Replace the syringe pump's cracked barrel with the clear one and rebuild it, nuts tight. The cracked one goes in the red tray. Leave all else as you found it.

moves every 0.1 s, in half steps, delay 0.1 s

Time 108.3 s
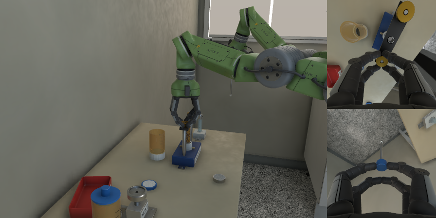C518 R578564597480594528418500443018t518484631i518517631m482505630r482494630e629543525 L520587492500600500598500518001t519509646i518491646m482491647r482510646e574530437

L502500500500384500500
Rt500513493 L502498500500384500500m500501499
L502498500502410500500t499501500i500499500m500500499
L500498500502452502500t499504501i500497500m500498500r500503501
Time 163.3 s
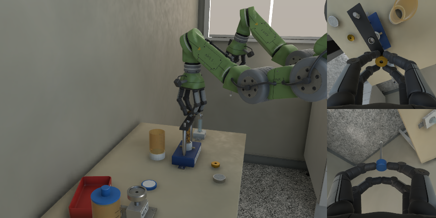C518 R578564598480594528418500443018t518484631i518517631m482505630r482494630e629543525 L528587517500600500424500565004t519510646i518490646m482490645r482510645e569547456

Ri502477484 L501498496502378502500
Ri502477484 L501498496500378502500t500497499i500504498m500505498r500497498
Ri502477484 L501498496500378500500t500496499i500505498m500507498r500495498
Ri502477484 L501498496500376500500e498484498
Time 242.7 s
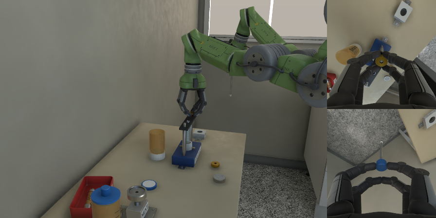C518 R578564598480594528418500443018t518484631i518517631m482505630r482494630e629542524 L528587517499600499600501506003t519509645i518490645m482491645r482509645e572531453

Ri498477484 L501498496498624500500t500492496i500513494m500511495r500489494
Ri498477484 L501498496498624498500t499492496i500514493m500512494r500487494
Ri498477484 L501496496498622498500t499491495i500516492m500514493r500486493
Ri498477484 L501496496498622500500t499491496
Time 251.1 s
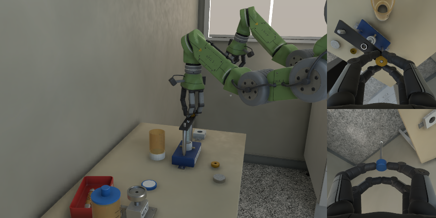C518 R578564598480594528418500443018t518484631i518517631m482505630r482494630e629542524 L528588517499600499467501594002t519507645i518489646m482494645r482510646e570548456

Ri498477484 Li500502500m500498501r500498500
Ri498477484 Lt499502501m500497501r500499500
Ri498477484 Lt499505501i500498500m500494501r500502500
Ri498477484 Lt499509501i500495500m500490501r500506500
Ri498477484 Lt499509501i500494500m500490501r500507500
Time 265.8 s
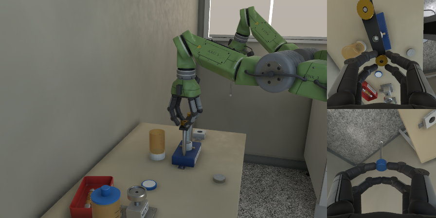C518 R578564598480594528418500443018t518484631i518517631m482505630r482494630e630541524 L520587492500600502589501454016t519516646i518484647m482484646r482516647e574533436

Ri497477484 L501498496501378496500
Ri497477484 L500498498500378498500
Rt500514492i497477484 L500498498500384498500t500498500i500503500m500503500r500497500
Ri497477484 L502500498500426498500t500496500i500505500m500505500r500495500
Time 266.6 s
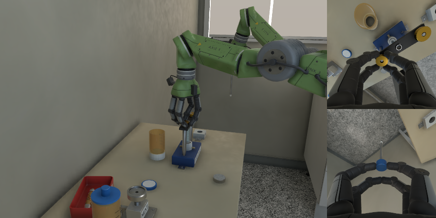C518 R578564598480594528418500443018t518484631i518517631m482505630r482494630e630541524 L520587492500600502581499559009t519513646i518487646m482488646r482512646e575526435

Ri497477484 L502498498500596502500i500509497m500508497r500491497
Ri497477484 L501498496500618502500t500494498i500509496m500507497r500491496
Ri497477484 L501498496502622502500t500494497i500511495m500509496r500490495
Ri497477484 L503498497502624502500t499493496i500513494m500511495r500488494
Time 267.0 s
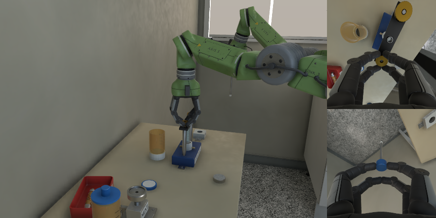C518 R578564598480594528418500443018t518484631i518517631m482505630r482494630e630541524 L520587492500600502600500506003t519510645i518490645m482492644r482508645e575528436

Ri497477484 L503498497500624502500t499492496i500515493m500512494r500487493
Ri497477484 L503498497500624502500t499491496i500516492m500514493r500485493
Ri497477484 L501498496502624502500
Ri497477484 L503498497502624502500
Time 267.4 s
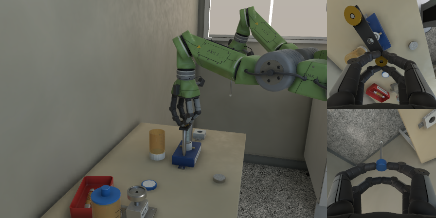C518 R578564598480594528418500443018t518484631i518517631m482505630r482494630e630541524 L520587492500600502558501419001t519508644i518491645m482493644r482507644e574532436

Ri497477484 L503496497499622504500
Ri497477484 L503498497499622504500
Ri497477484 L503498497500624502500
Ri497477484 L503498497500624502500
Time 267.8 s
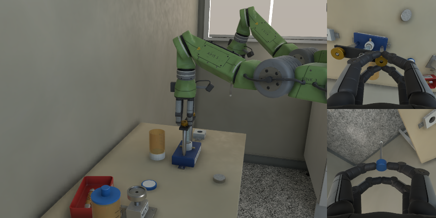C518 R578564598480594528418500443018t518484631i518517631m482505630r482494630e630541524 L520587492500600502473502404000t519507644i518491645m482493644r482507645e574536436

Ri497477484 L503496495502624502500
Ri497477484 L503496495501624504500
Ri497477484 L501498494499624504500
Ri497477484 L501496494499624504500
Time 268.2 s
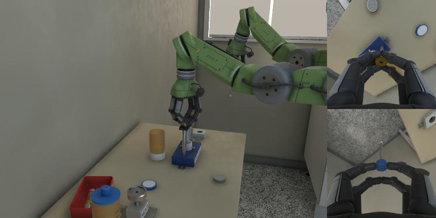C518 R578564598480594528418500443018t518484631i518517631m482505630r482494630e630541524 L520587492500600502408501461000t519507644i518491645m482493644r482507645e574541436

Ri497477484 L501496494500622502500
Ri497477484 L501498494502622502500
Ri497477484 L501498494502624502500
Ri497477484 L501496494499624504500
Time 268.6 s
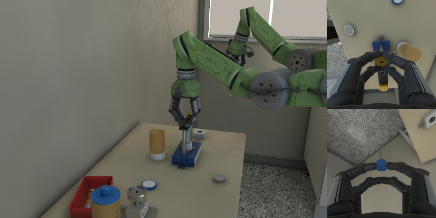C518 R578564598480594528418500443018t518484631i518517631m482505630r482494630e630541524 L520587492500600502412499547000t519507644i518492644m482494644r482508645e573545437

Ri497477484 L501498496499624504500
Ri497477484 L499498496502624502500
Ri497477484 L499496496502614502500m500512494
Ri497477484 L501496496500574502500t499496498i500509496m500507497r500491495
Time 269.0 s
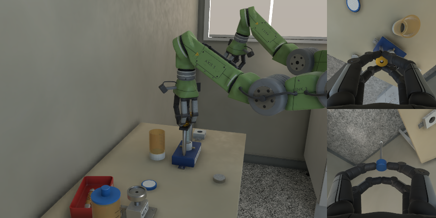C518 R578564598480594528418500443018t518484631i518517631m482505630r482494630e630541524 L520587492500600502472498596000t519508644i518492644m482494644r482508645e572549438

Ri497477484 L501498496500530500500t499503501i500499500m500497501r500501500
Ri497477484 L501498496500506500500t499508502i500493502m500491503r500508502
Ri497477484 Lt499508502i500492502m500490503r500508502
Ri497477484 Lt499507501i500492502m500490502r500508501
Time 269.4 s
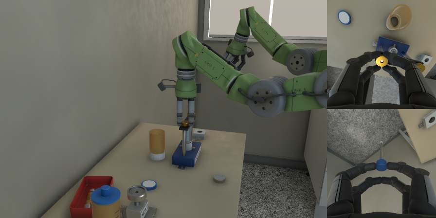C518 R578564598480594528418500443018t518484631i518517631m482505630r482494630e630541524 L520587492500600502505498600008t519513646i518489645m482489646r482512646e572550438

Ri497477484 L500498498t500505501i500496501m500495501
Ri497477484 Li500497500m500497500r500503500
Ri497477484 Lt500502500i500498500m500498500r500502500
Ri497477484 L502500498500492500500t500499500i500501500m500501500r500499500
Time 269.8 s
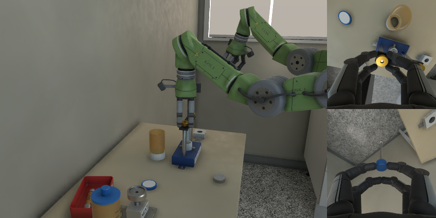C518 R578564598480594528418500443018t518484631i518517631m482505630r482494630e630541524 L520587492500600502505498600020t518519647i518483647m482482647r482518647e572550439

Ri497477484 L503498497500450498500t500494498i500507498m500508498r500494498
Ri497477484 L503498497500406498500t500497500i500502500m500502500r500498500
Ri497477484 L501498496500382498500t500495498i500506498m500507497r500494498
Ri497477484 L500500498500376498500t500501501i500498501m500497501r500501501
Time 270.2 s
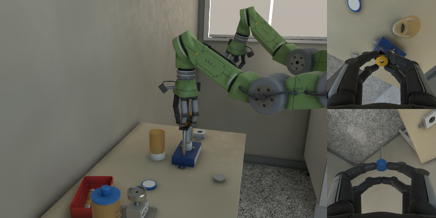C518 R578564598480594528418500443018t518484631i518517631m482505630r482494630e630541524 L520587492500600502460498592013t518515646i518486646m482486646r482515646e572548438

Ri497477484 L500500498500376498500
Ri497477484 L501498496500378498500t500502501r500503501
Ri497477484 L501498496500378498500
Ri497477484 L501498496501376496500i500499500r500501500
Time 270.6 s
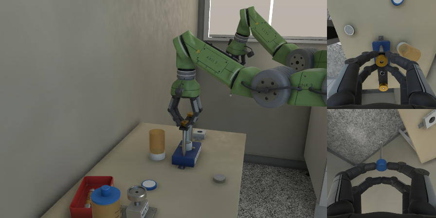C518 R578564598480594528418500443018t518484631i518517631m482505630r482494630e630541524 L520587492500600502404499526015t518516647i518485647m482484647r482516646e573543437

Ri497477484 L502498498501376496500
Ri497477484 L502498498500378498500
Ri497477484 L500500498500378498500
Ri497477484 L501500496501376496500
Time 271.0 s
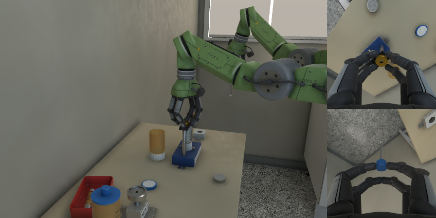C518 R578564598480594528418500443018t518484631i518517631m482505630r482494630e630541524 L520587492500600502419501441016t518516647i518484647m482484647r482516646e574538436

Ri497477484 L501498496501376496500e498482500
Ri497477484 L501498496500378498500
Ri497477484 L500498498500378498500e500490502
Ri497477484 L503500497501376496500e498496502
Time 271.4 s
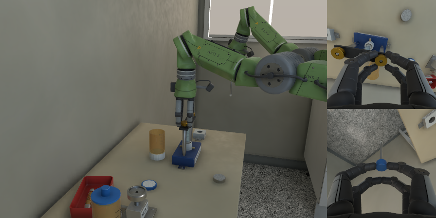C518 R578564598480594528418500443018t518484631i518517631m482505630r482494630e630541524 L520587492500600502496502400016t518516647i518484647m482484647r482516646e574534436

Ri497477484 L502498498501376496500e497500503
Ri497477484 L501498496500378498500e497502503
Ri497477484 L500498498500378498500e498498502
Ri497477484 L501500496501376496500e498500502
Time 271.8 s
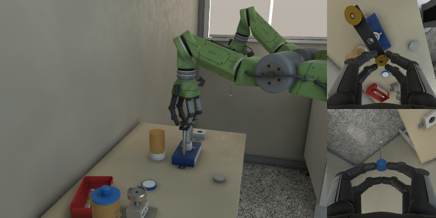C518 R578564598480594528418500443018t518484631i518517631m482505630r482494630e630541524 L520587492500600502575502434016t518516647i518484647m482484647r482516646e574534436

Ri497477484 L503498497501376496500e498498502
Ri497477484 L503500497500376498500e498500502
Ri497477484 L500498498500378498500e498500502
Ri497477484 L500500498500386498500t500497500i500503500m500504500r500498500e497500503
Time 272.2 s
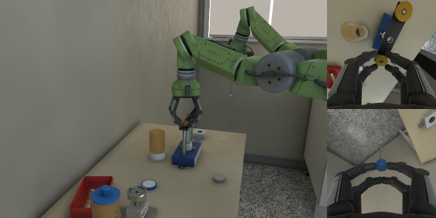C518 R578564598480594528418500443018t518484631i518517631m482505630r482494630e630541524 L520587492500600502598500518016t518516647i518484647m482484647r482516646e575533436

Ri497477484e497504503 L500498498500426498500t500495500i500505500m500506500r500495500
Ri496477484 Lt500495500
Ri496477484 L503498497500496500500t500499500i500501500m500502499r500498500
Ri496477484 L501498496500508500500t500496498i500505498m500506497r500496498
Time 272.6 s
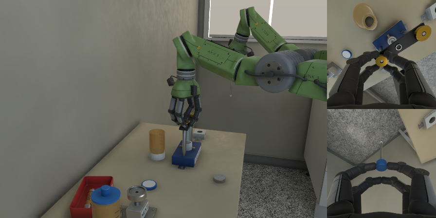C518 R578564598480594528418500443018t518484631i518517631m482505630r482494630e629542524 L520587492500600502581499558008t518512647i518488647m482489647r482513647e574533436

Ri496477484 L501498496500550502500t500494497i500508496m500508496r500493496
Ri496477484 L501498496500596502500r500493497
Ri496477484 L503498497502618502500t500494498i500508497m500507497r500493497
Ri496477484 L503498497502622502500t500494497i500509496m500509496r500492497
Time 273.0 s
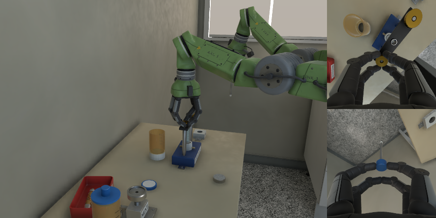C518 R578564598480594528418500443018t518484631i518517631m482505630r482494630e629542524 L520587492500600502599500516003t519510646i518490645m482492645r482510645e574534436

Ri496477484 L503498497501624504500t500493497i500511495m500510495r500490496
Ri496477484 L501498496499624504500t499492496i500513494m500512494r500489495
Ri496477484 L503496497500624502500t499491496i500515493m500513494r500487494
Ri496477484 L503496497500624502500i500516492m500514493
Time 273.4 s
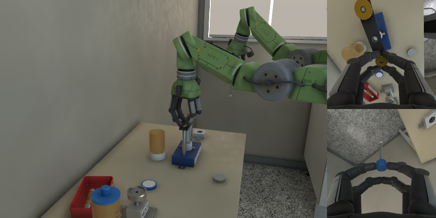C518 R578564598480594528418500443018t518484631i518517631m482505630r482494630e629542524 L520587492500600502574502433001t519508645i518490645m482493644r482508644e574538436

Ri496477484 L501496496500624502500t499490496i500517493m500515493r500486494
Ri496477484 L503496497500624502500
Ri496477484 L503496497502624502500
Ri496477484 L503496497502622502500
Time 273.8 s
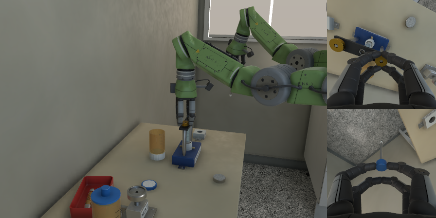C518 R578564598480594528418500443018t518484631i518517631m482505630r482494630e630542524 L520587492500600502494502400000t519506645i518491645m482494645r482508644e573542437

Ri496477484 L503498497501622504500t499494497i500512494m500511495r500490495
Ri496477484 L503498495499624504500t499497498i500509496m500508497r500493497
Ri496477484 L501496494499624504500t499498499i500507497m500505498r500496498
Ri496477484 L501498494500624502500t499499499i500505498m500504498r500497499
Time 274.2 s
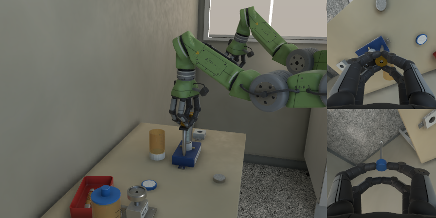C518 R578564598480594528418500443018t518484631i518517631m482505630r482494630e630542524 L520587492500600502418501443000t519507645i518491645m482493645r482508645e573546438

Ri496477484 L501498494502624502500t499497499i500507498m500506498r500495498e498504502
Ri496477484 L501498494502624502500t499495497i500509496m500508496r500492496e498498502
Ri496477484 L501498494501622504500t499493497i500512495m500511495r500489495e500498502
Ri496477484 L499498496499622504500i500511495m500510495
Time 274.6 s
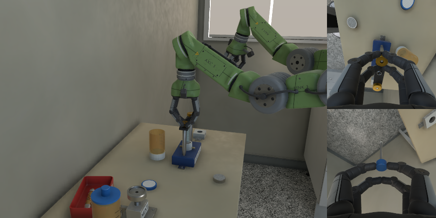C518 R578564598480594528418500443018t518484631i518517631m482505630r482494630e630541524 L520587492500600502404500528001t519508645i518492645m482494645r482509645e572547438

Ri496477484 L499498496499624504500t499492497i500512495m500511495r500488495e497502505
Ri496477484 L499498496502624502500i500512494m500511494
Ri496477484 L501498496502622502500t499493497i500511495m500511495r500489495
Ri496477484 L501498496502614502500t499494497m500509496r500490496
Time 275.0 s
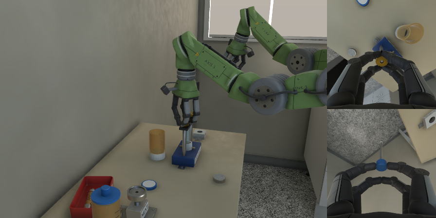C518 R578564598480594528418500443018t518484631i518517631m482505630r482494630e630541524 L520587492500600502462498592000t519507645i518492645m482494645r482509645e572548438

Ri496477484 L500498498500576502500t499497498i500506497m500504497r500494497
Ri496477484 Lt499504500i500498500m500496500r500502500
Ri496477484 L501498496500506500500t499508501i500493501m500490501r500507501
Ri496477484 Lt499508501i500492501m500490502r500507501
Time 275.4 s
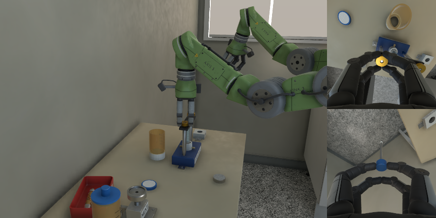C518 R578564598480594528418500443018t518484631i518517631m482505630r482494630e630541524 L520587492500600502506498600003t519510645i518490645m482492645r482510645e572551439

Ri496477484 Lt499507501i500492502m500490502r500507502
Ri496477484 Lt500503501i500496501m500495501r500504501
Ri496477484 L500498498500492500500t500500501i500499500m500499500r500501500
Ri496477484 L502498498500450500500t500499500i500501500m500501500r500499500
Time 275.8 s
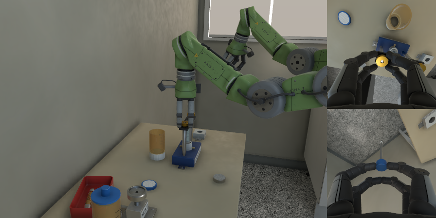C518 R578564598480594528418500443018t518484631i518517631m482505630r482494630e630541524 L520587491500600502506498600019t518518647i518483647m482482647r482517647e571551439

Ri496477484 L502498498500404498500
Ri496477484 L503498497500382498500
Ri496477484 L501498496500378498500
Ri496477484 L501498496500376498500
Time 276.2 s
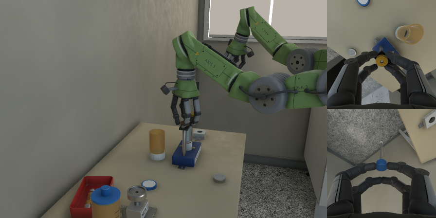C518 R578564598480594528418500443018t518484631i518517631m482505630r482494630e630541524 L520587492500600502442498581017t518516647i518484647m482483646r482516647e572548438

Ri496477484 L500498498500376498500
Ri496477484 L500498498500378498500
Ri496477484 L502500498501378496500
Ri496477484 L503498497501378496500
